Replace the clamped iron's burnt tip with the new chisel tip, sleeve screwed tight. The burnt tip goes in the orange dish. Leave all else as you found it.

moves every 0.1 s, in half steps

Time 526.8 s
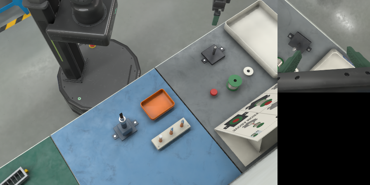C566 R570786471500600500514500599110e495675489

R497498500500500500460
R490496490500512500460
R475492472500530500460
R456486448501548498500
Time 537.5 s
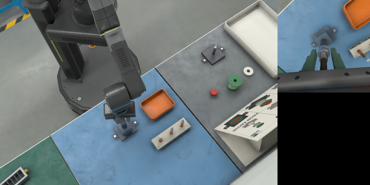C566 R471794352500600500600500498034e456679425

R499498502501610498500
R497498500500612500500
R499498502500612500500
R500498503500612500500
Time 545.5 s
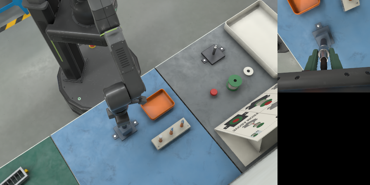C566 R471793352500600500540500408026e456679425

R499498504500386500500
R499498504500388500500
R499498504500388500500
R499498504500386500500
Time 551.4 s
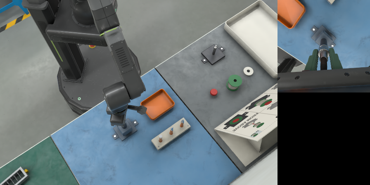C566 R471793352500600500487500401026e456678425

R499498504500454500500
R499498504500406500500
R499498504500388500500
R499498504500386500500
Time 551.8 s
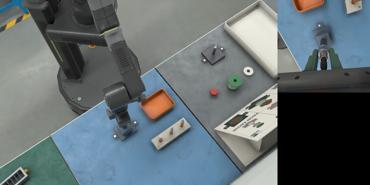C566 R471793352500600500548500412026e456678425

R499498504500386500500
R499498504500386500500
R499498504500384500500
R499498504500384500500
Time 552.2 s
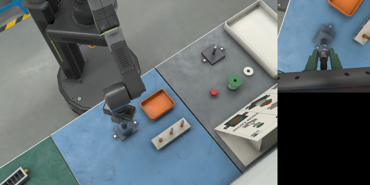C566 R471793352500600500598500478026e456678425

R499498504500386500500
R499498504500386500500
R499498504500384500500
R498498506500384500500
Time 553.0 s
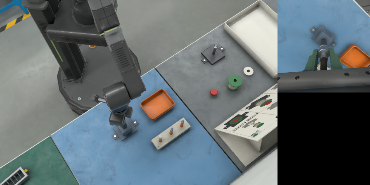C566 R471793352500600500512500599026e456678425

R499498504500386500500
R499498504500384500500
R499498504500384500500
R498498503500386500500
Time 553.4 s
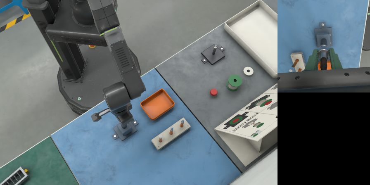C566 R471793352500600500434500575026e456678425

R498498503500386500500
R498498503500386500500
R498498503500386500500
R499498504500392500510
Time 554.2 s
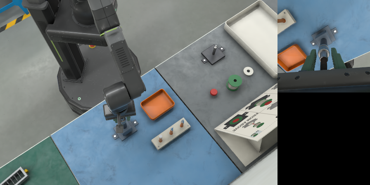C566 R471793352500600500402500482036e456678425

R499498502
R499500502500506500500
R499500502500546500500
R499498502500588500500
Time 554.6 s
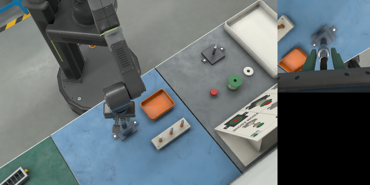C566 R471793352500600500400500505035e456679425

R499498502500608500500
R499498502500610500500
R499498502500610500500
R499498502500612500500
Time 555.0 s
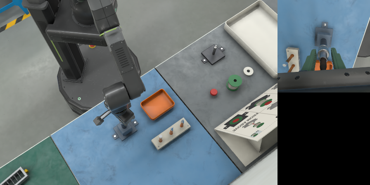C566 R471793352500600500436500577035e456678425

R500498503500612500500
R500498503500612500500
R499498502500612500500
R499498502502612501500
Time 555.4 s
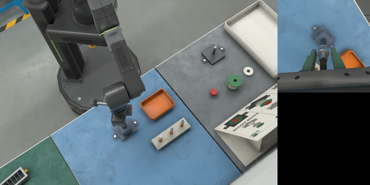C566 R471793352500600500514500599035e456678425

R499498502502612501500
R500498503500612500500
R500498503500610500500
R499498502500610500500
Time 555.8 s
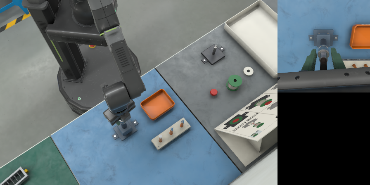C566 R471793352500600500582500557035e456678425

R499500502500612500500
R499500502500612500500
R499498502500612500500
R499498502500612500500
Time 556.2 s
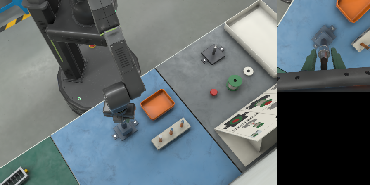C566 R471793352500600500599500488035e456678425

R499498502500612500500
R500498503500612500500
R500498503500612500500
R499498502500612500500
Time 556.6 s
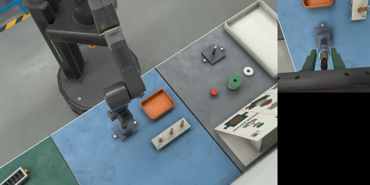C566 R471793352500600500558500418035e456678425

R499498502500610500500
R499498502500610500500
R499500502500612500500
R499500502500606500478
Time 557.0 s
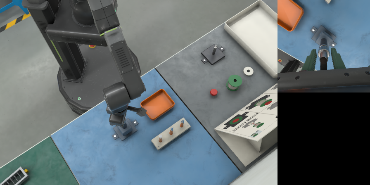C566 R471793352500600500469500405035e456679425

R500498503500570500500
R499498504499524502500
R498498503499464502500
R499498502498414499500
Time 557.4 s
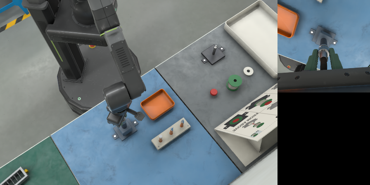C566 R471793352499600500468500405026e456678425

R500496503500390500500
R500496503500386500500
R500496503500386500500
R500496503501386498500
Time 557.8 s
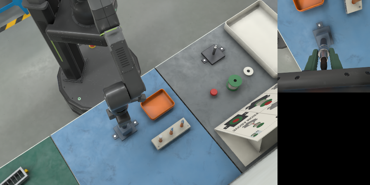C566 R471793352500600500549500413026e456678425

R499496504501386498500
R499496504500388500500
R499496504500388500500
R499494504500386500500
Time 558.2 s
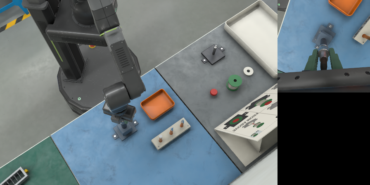C566 R471793352500600500598500478026e456678425

R499494504500386500500
R498494506500386500500
R498494506500386500500
R498494506500386500500
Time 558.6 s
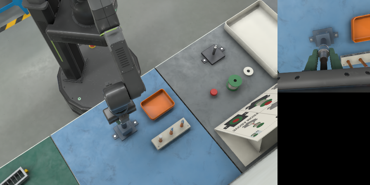C566 R471793352500600500581500558026e456678425

R498494506500388500500
R496494505500388500500
R496494505500386500500
R496492505500386500500
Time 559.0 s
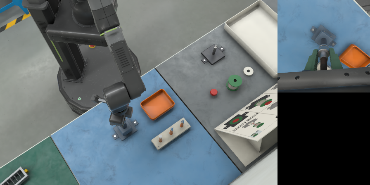C566 R471793352501600500512500599026e456678425

R496492505500386500500
R496492505499386502500
R496492502499386502500
R496492502500386500500
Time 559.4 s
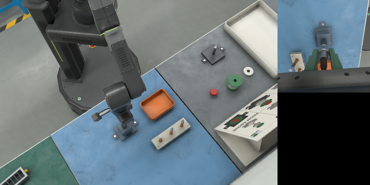C566 R471793352500600500434500575026e456678425

R496492502500388500500
R496492502500388500500
R496492502500386500500
R499490502500394500500
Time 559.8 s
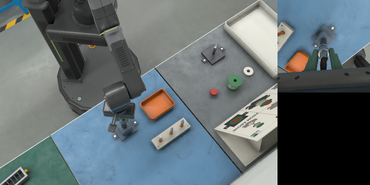C566 R471792352500600500400500502026e456678425

R499496502500434500500
R499498502500476500500
hold
hold
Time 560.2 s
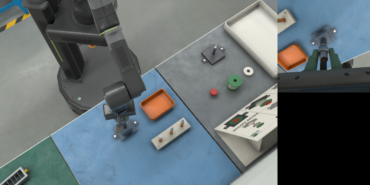C566 R471792352500600500402500482026e456678425

R500490503
R500480503
R499470502
R499468502
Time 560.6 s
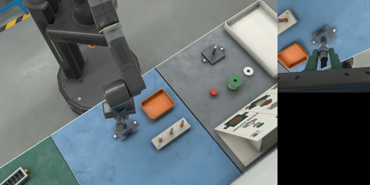C566 R471787352500600500402500482026e455677427

R499478502
hold
hold
hold
R500486503
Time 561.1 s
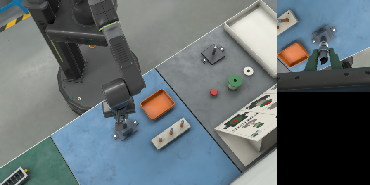C566 R471786352500600501402500482026e455676428

R500474503
R499464502
R499458502
R499446502
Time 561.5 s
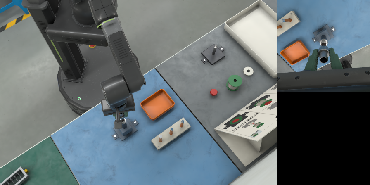C566 R471779352500600500402500482026e454674430

R499440502
R496444499500512500500
R489456495500524500500
R481476489500536500500
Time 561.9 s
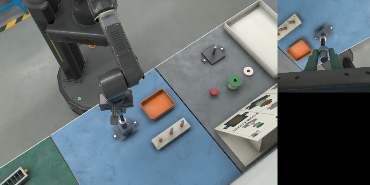C566 R470768351500600500400500491026e452671434

R472498480500544500500
R456532468500546500500
R444562457500546500500
R443580456500548500500
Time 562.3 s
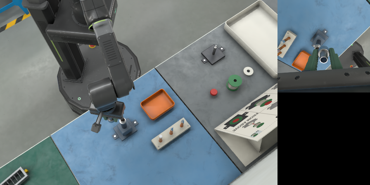C566 R463772346500600501402500520026e449675427

R446588459499548502500
R450592464497546500500
R455594467497546500500
R459598471499548502500
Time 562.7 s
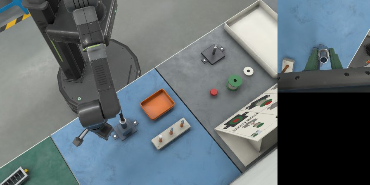C566 R450794336500600501417500556026e447685414

R467600474500546500500
R474598481498538499500
R481590489497530500500
R492570497499518502500
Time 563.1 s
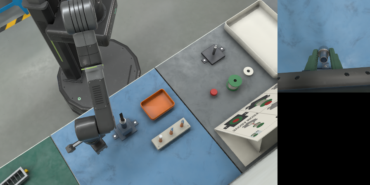C566 R444815332500600500437500578026e445698404

R498550499
R500528503
R500516503
R499508502
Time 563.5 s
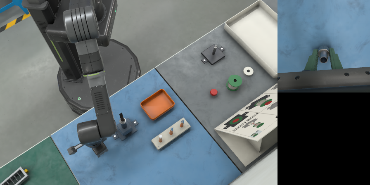C566 R444823331500600500440499580026e446703401

R499506502500500500516
hold
hold
hold
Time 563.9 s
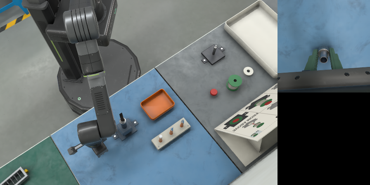C566 R444824331500600500440500580034e446703400

hold
hold
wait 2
R500482503
R500466503
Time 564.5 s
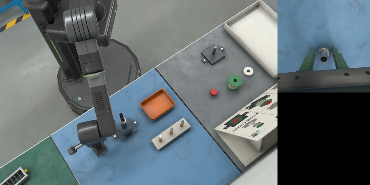C566 R444822331500600500440499580042e446703401

R499448502
R500438503501500498490
R507434507508500489500
R515434513516500477500
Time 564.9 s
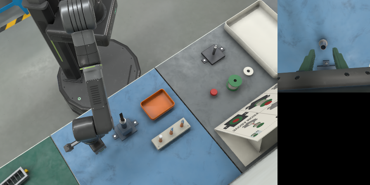C566 R445809332505600504440500580042e444696405

R526430521526500467500
R540426534532500459500
R550426541535500454500
R558430546535498454500
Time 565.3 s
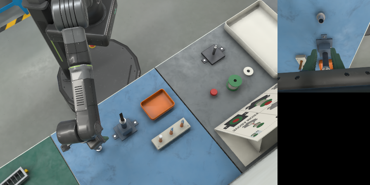C566 R454794339534591526440500580032e439694405

R564440551535498454500
R566448555534500456500
R560462550531500461500
R551476542525500469500
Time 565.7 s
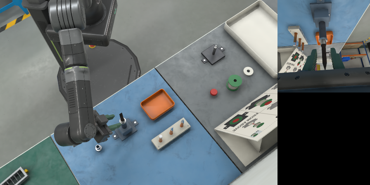C566 R467785349557569544439500579032e437695404

R538490532514500483500
R527498524505500494468
R515498513
hold
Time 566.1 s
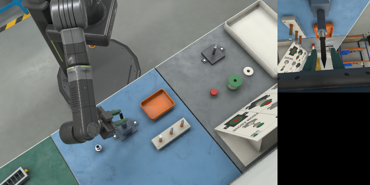C566 R472784353561564546439500579032e438694405

R500500503
hold
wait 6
R502500501
hold
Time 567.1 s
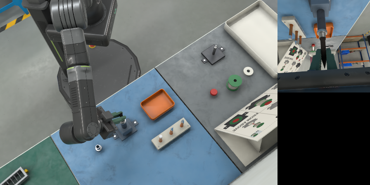C566 R472784353561564547439500579011e438694405

hold
R500500503
R500498503
R500488503
R500472503
R500450503
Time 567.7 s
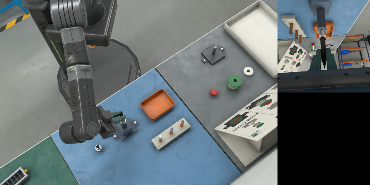C566 R472782353561564547439500579011e438693406

R500438503499500502500
R502452504493500510500
R505474506486500519500
R522492518476500530500
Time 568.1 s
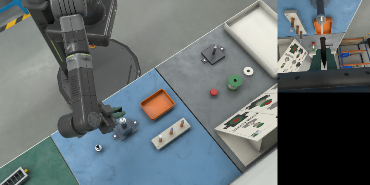C566 R473772354556571543439499580011e439686412

R538504532470500538500
R556522545468500541500
R566540552467500543500
R569552555467500543500
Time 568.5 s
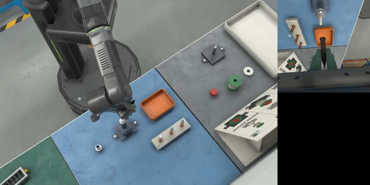C566 R484777362532592525440499580011e451675427

R565556554468500541500
R561564552466500540500
R559568548466500540500
R554574544468500541500
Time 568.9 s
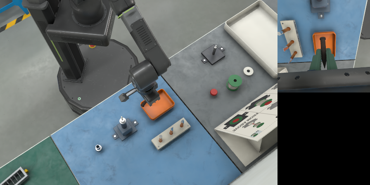C566 R497791372502600502440500580011e467674438

R547578541468500541500
R534576532468500541500
R522568521469500539500
R509550509471500533500
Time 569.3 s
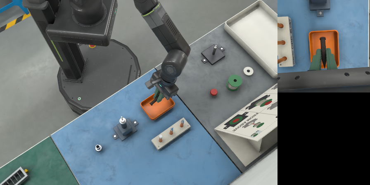C566 R506807379471594479440499580011e486684441

R500532503477498525500
R496514502488500513500
R496504502496500505500
hold
